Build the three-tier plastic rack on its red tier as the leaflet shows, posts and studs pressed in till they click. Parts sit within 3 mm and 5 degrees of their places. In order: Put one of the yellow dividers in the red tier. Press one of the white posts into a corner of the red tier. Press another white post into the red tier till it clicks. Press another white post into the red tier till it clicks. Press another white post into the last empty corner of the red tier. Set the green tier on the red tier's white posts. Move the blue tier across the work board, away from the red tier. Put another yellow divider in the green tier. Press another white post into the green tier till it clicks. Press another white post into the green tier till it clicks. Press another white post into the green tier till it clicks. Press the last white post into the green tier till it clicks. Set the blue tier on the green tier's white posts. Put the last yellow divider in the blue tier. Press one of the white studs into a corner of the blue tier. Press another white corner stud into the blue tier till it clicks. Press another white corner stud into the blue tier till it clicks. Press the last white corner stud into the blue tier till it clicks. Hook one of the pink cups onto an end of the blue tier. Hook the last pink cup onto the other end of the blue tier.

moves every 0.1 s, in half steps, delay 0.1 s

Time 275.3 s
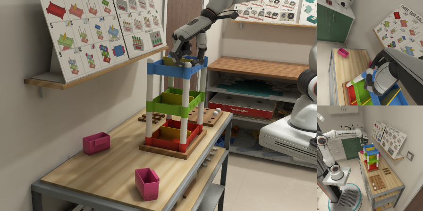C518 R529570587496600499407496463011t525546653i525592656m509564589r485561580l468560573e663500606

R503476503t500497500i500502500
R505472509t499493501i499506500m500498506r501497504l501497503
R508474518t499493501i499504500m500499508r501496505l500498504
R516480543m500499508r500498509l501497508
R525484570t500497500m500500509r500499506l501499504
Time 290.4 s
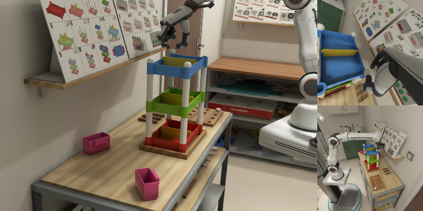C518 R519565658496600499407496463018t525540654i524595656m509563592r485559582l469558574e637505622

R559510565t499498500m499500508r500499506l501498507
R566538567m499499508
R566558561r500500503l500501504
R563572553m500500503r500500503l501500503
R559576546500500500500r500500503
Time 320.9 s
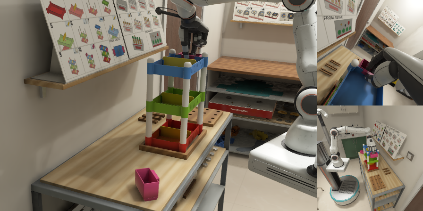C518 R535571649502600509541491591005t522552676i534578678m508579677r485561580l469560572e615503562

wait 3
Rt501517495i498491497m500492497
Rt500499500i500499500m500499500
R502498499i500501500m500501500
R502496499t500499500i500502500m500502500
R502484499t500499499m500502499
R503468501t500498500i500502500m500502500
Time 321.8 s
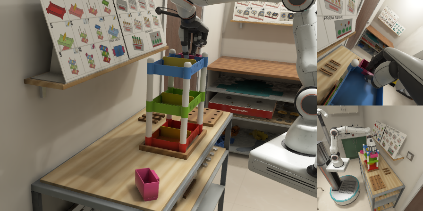C518 R535571649502600509541491591010t522550676i534581678m508581678r485561580l469560572e615504562

R503448501t500494500i500507500m500506500r500497504l501497503
R504438499t500495501r500498504l500498504
R504444499r500497509l501497508
R502464499r500500506l501499505
R502482499r500499504
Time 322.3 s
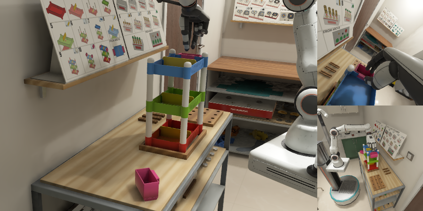C518 R535558649502600509541491591022t521544676i534588678m508588678r485559585l469557577e616503562

Rm501501500r500500503l501500502
Rr500500503l500500502
Rr500500503l500500502
Rr500500503l500500502
Rr500499502l501500502
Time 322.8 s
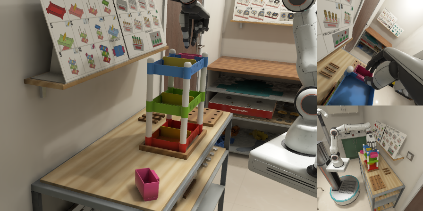C518 R535556649502600509541491591023t521544677i534588678m509589678r486558592l469556583e615503562

Rr500499502
Rl501499501
R501498497t500498500i499503500m500503500
R498498486t500492500i499509500m500508500
R492500469500502500500t500487500i500514500m500513500
R482500443500504500500t500483500i500516500m500516500
R472500421498506501500t500482500i500517500m500517500
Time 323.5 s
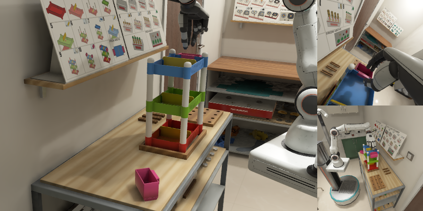C518 R533556644502600509542490590044t521534677i534600678m509599678r486557594l470555584e615503561

R467500405498506501500t500487500i500512500m500513500
R466502400497506499500i500507500
R465504398497508499500
R466504400496508499500t500499500
R465504398496506501500
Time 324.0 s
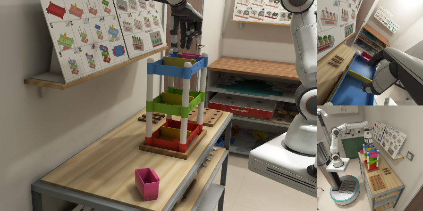C518 R523557618503600509548491587074t521519677i534614678m509615678r486557594l470555584e611504557

R466504400496506501500
R464504400496506499500
R463508398494506500500
R464512402494506502500
R467516404494506502500
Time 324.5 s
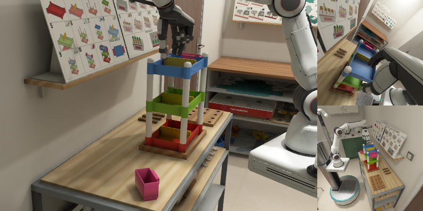C518 R512559590502600507553493584075t521518677i533614678m509615678r486557594l470555584e601508552

R470532409494508502500
R473554416494512502500
R481572428496516501500
R487582435496518501500
R492586435494520502500
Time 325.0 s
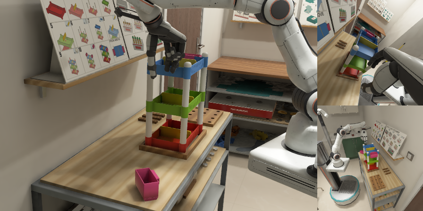C518 R504572567501600505563495578075t521518677i533614678m509615678r486557594l470555584e590513546

R492582437494520502500
R492582435496522501500
R491582432496522501500
R492582431496522501500
R493580433496522501500
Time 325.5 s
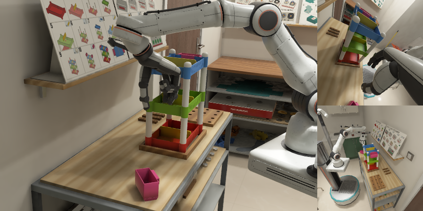C518 R501596549501600503577497564075t521518677i533614678m509615678r486557594l470555584e580521541

R491580432497522503500
R491580432497522503500
R491578432497522503500
R491578434497522503500
R492576435497520503500
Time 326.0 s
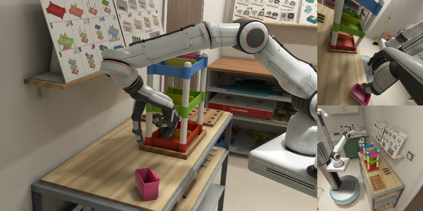C518 R497618530501600502589498545075t521518677i534614678m509615678r486557594l470555584e569534534

R491572440495518504500
R493560452495514504500
R495548466497512503500
R496534482
R498524494
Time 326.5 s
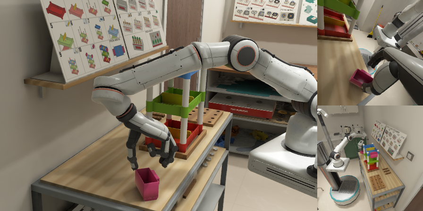C518 R495636516500600502595499532075t521518677i533614678m509615678r486557594l470555584e562546529

R500510500496500501500
hold
R503498501
hold
R503498501
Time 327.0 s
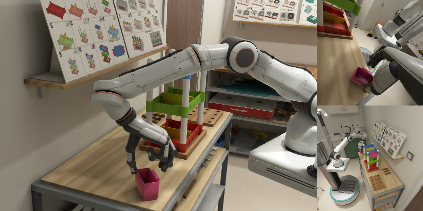C518 R495638516500600500595500532075t521518677i533614678m509615678r486557594l470555584e561548529

hold
hold
hold
R503508501
R502520499501500502500
R502530499
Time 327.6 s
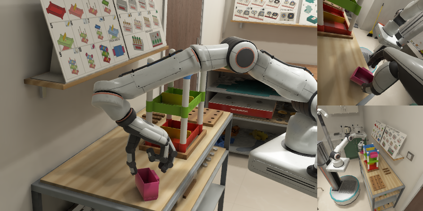C518 R495639516500600500595500532075t521518677i534614678m509615678r486557594l470555584e561548529

R503534501
R503528501
R503518501
hold
hold
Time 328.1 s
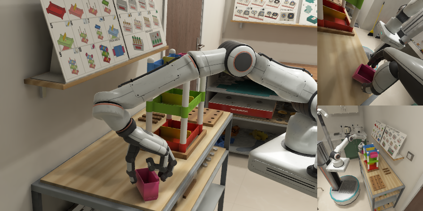C518 R495647516499600501595501532075t521518677i533614678m509615678r486557594l470555584e560551528

hold
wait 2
Rt500505500i500495500m500495500
hold
Rt500505500i500495500m500495500
Rt500504500i500495500m500495500
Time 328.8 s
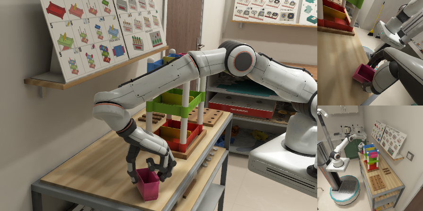C518 R495647516499600500595501532067t521522677i533610678m509611678r486557594l470555584e560550528

Rt500504500i500495500m500495500
Rt500504500i500495500m500495500
Rt500504500i500495500m500495500
Rt500504500i500494500m500495500
Rt500501500i500499500m500499500
Rt500506499i500498499m499499499r500500498l500501499
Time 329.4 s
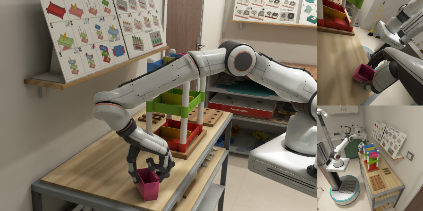C518 R495647516499600500595501532056t521526677i534603678m509603678r486557594l470555584e560550528

Rt501510499i500497499m499498499r500500496l501500496
Rt501511498i499496499m500496499r500500496l501501496
R503492501t501511498i499494499m500494499r500500496l501501496
R503480501r500500496l501501496
R503460510500496500500i500493499r500501496
R505440523500490500500r500501496l500501497
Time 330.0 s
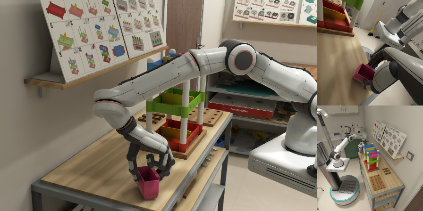C518 R495644516499600500595501532054t521528676i533603678m509603678r486557588l470557578e560550528

R508424537500484500500r500501496l500501497
R508414546500480500500
R506406544502478499500r500501496l500501497
R504402539501478497500
R503406537501478497500
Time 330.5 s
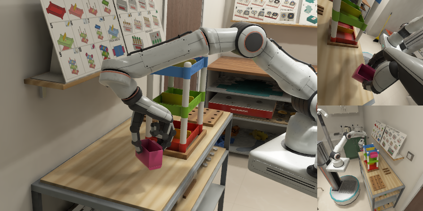C518 R496622527498600499588502548054t521527676i534603678m509603678r486558582l469558574e567536532

R504408545504478499500r499502498l500501499
R509414554504478499500
R511422561501478497500
R514424569501478497500
R516426575502478499500
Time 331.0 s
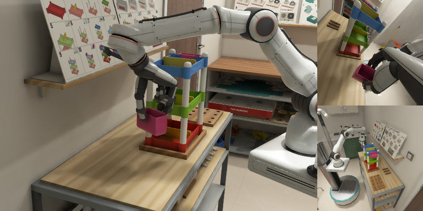C518 R498598541499600499576501566054t521527676i534603678m509603678r486560580l469560572e576525537

R518430574502478499500
R518432576504478499500
R517432579504478499500
R519434578502478499500
R518434580502478499500
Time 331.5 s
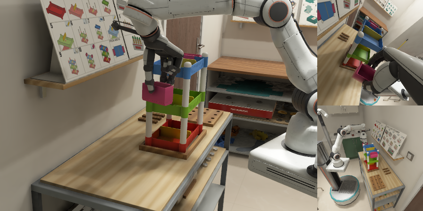C518 R502579561499600499560501580054t521527676i534603678m509603678r485560580l469560572e588515544

R519436580502478499500
R518442576502478499500
R516450568502480499500
R513464555502484499500
R511478541503490501500
